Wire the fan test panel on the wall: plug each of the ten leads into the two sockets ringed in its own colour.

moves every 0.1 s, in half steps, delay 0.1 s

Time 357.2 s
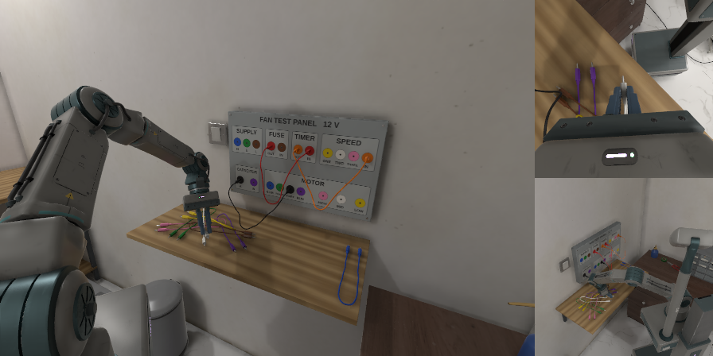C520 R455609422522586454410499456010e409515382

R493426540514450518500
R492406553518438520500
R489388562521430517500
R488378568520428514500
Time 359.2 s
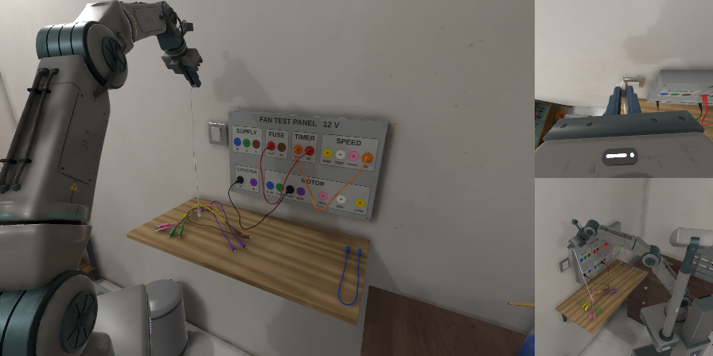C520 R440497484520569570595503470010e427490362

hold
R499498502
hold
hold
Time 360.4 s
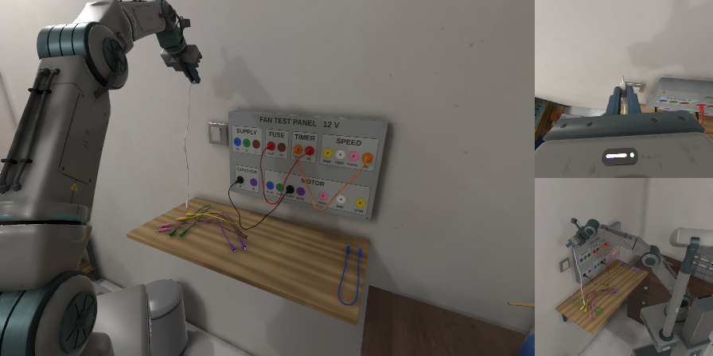C520 R439495485519567572597500474010e427490362

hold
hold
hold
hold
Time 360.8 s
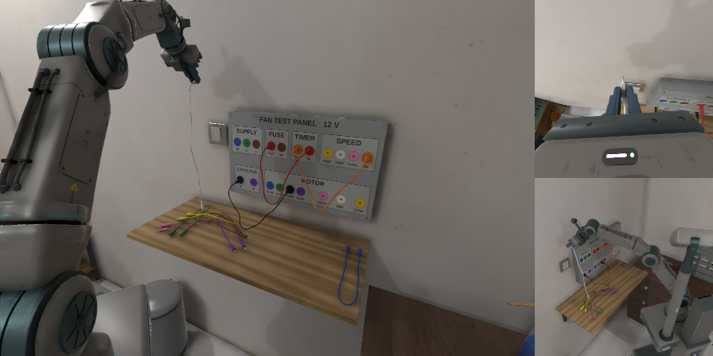C520 R439495485519567572597500474010e427490362

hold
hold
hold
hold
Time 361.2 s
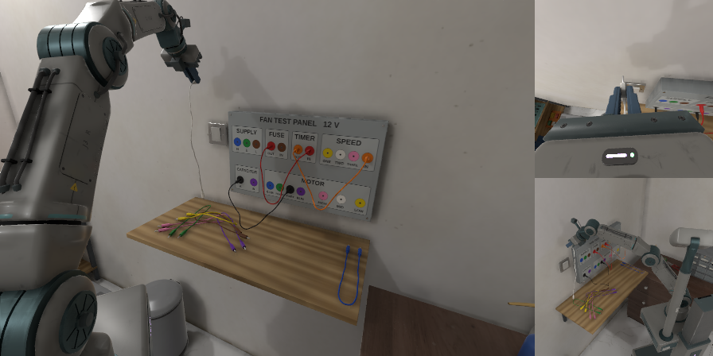C520 R439495485519567572597500474010e427490362

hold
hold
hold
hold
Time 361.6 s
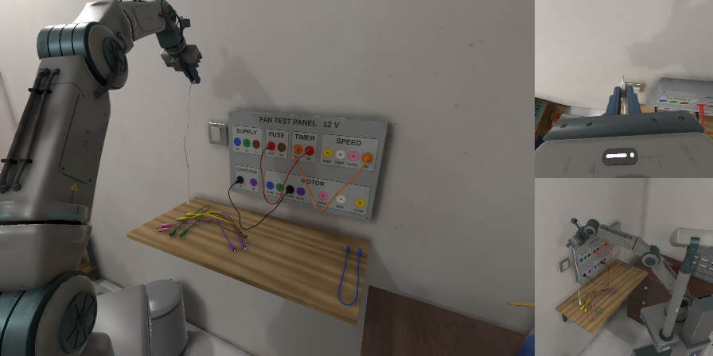C520 R439495485519567572597500474010e427490362

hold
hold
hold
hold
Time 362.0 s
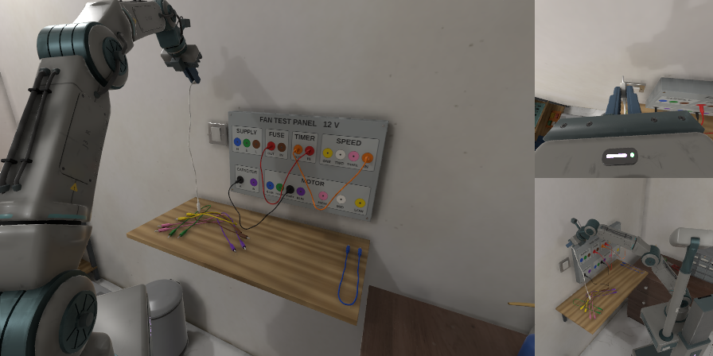C520 R439495485519567572597500474010e427490362

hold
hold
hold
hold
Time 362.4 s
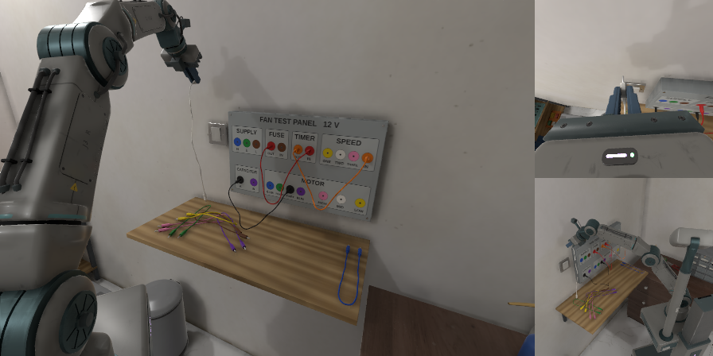C520 R439495485519567572597500474010e427490362

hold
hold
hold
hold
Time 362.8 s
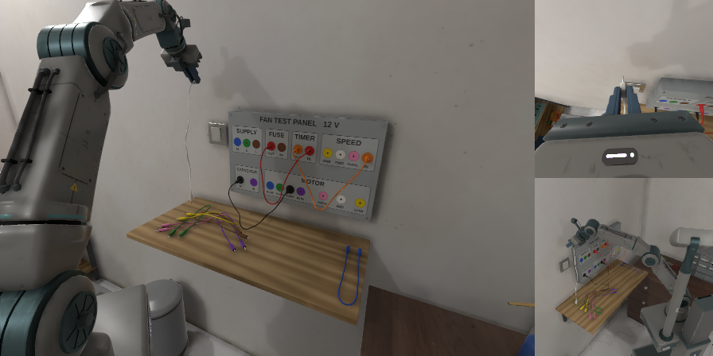C520 R439495485519567572597500474010e427490362

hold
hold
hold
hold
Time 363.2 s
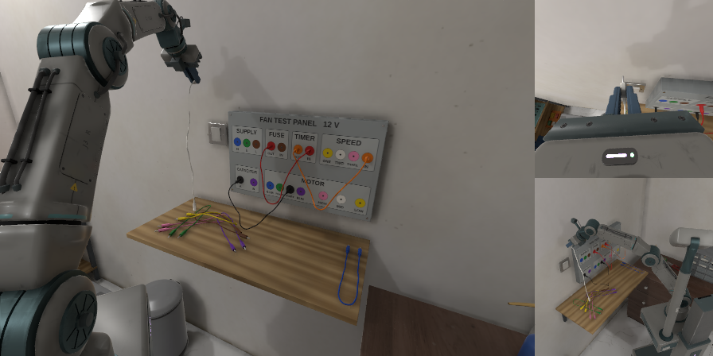C520 R439495485519567572597500474010e427490362

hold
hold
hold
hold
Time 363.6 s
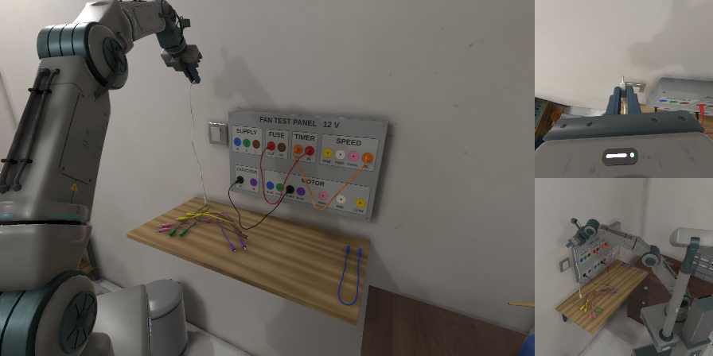C520 R439495485519567572597500474010e427490362

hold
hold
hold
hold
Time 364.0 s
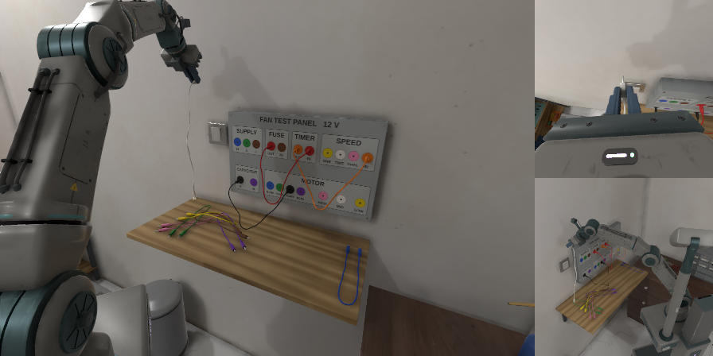C520 R439495485519567572597500474010e427490362

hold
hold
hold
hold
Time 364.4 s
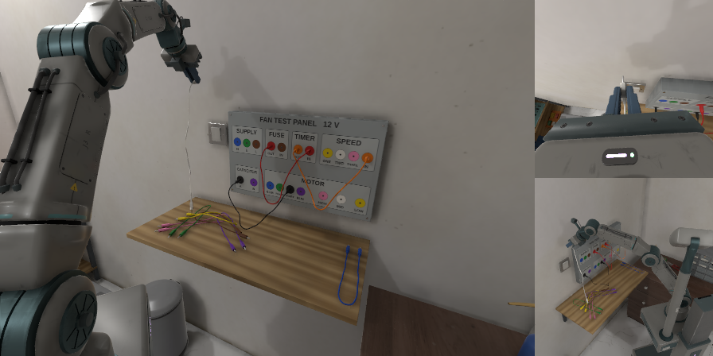C520 R439495485519567572597500474010e427490362

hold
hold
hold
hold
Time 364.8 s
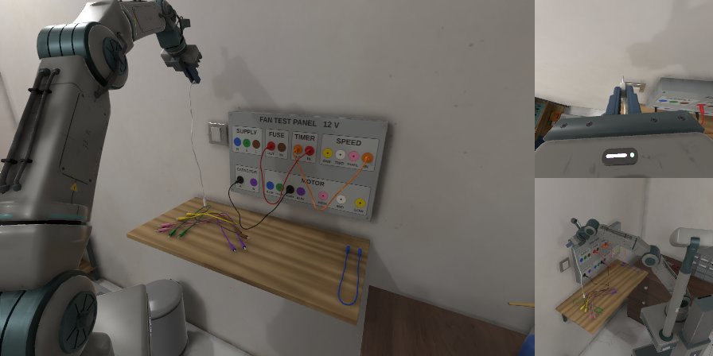C520 R439495485519567572597500474010e427490362

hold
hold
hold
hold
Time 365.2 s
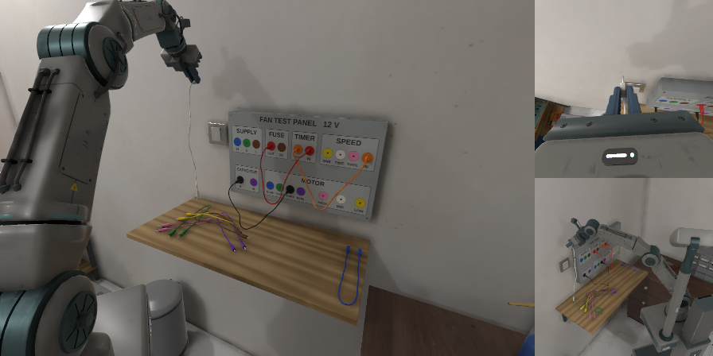C520 R439495485519567572597500474010e427490362

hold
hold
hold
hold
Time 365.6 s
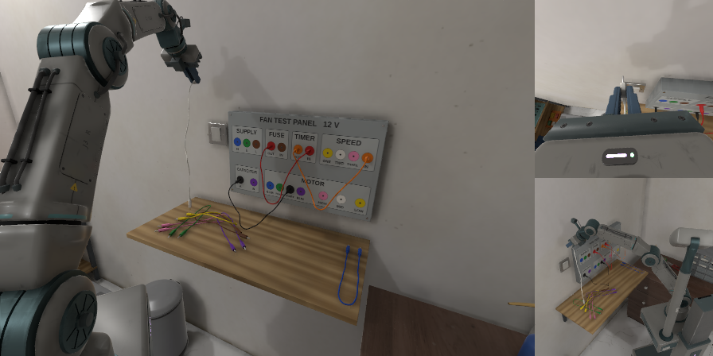C520 R439495485519567572597500474010e427490362

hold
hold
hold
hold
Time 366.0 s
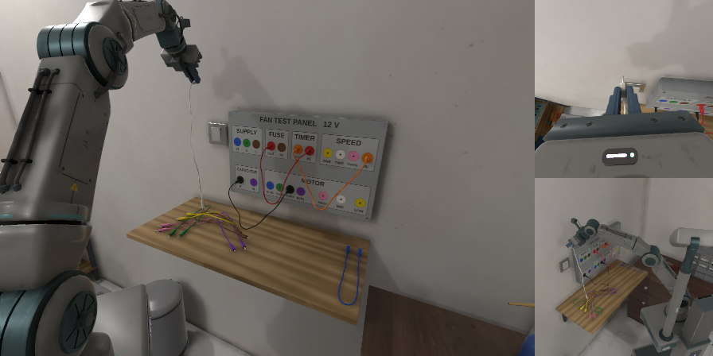C520 R439495485519567572597500474010e427490362

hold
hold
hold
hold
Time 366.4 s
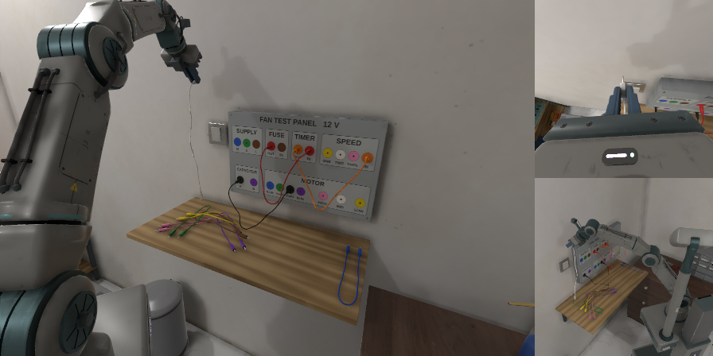C520 R439495485519567572597500474010e427490362

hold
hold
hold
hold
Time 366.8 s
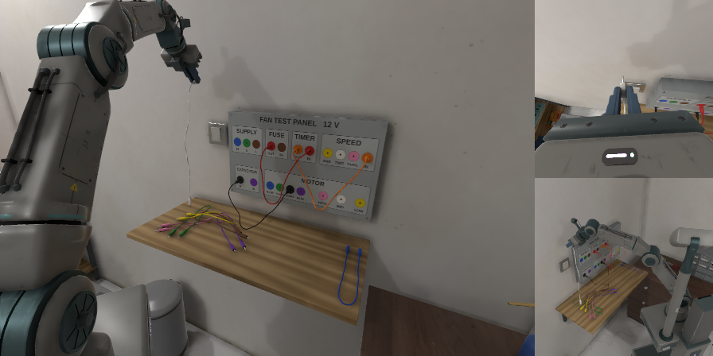C520 R439495485519567572597500474010e427490362

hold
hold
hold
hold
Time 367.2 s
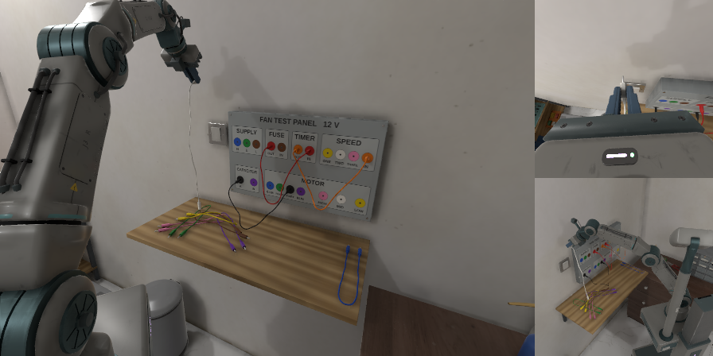C520 R439495485519567572597500474010e427490362

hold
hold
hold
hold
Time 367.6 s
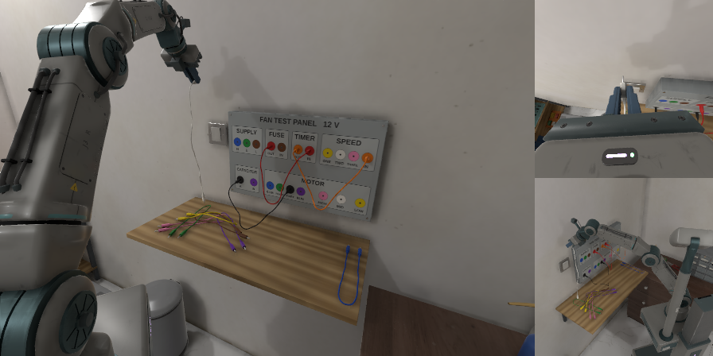C520 R439495485519567572597500474010e427490362

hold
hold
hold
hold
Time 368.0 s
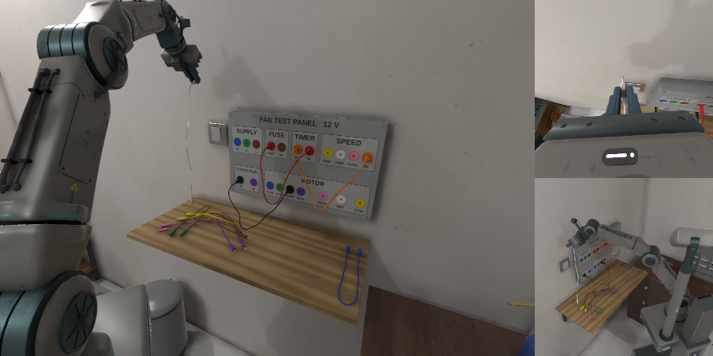C520 R439495485519567572597500474010e427490362

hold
R506500496
R513500490
R529502475497502501500
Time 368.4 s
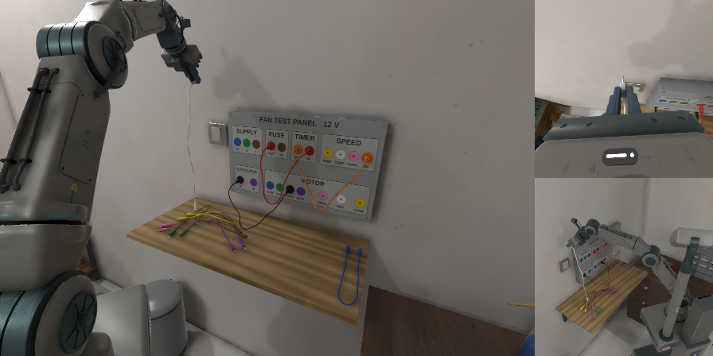C520 R440495485519567572597500474010e427490362

R549502457492504503500
R574504437490506505500e519468452
R593506422488508504500
R603508411488508504500
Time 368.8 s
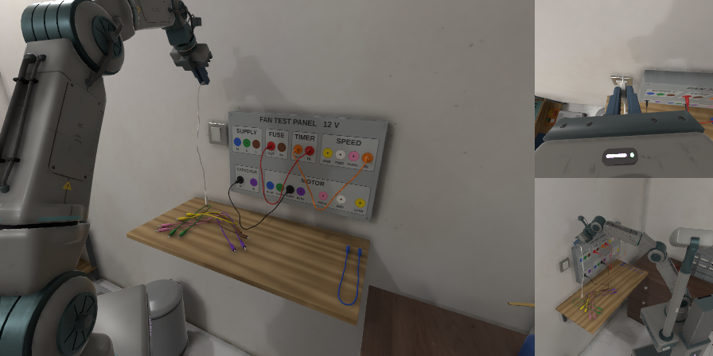C520 R451496475520571568596501471010e430485355

R611508408488508504500
R612508406488508504500
R609508407488508504500
R608508409488508504500
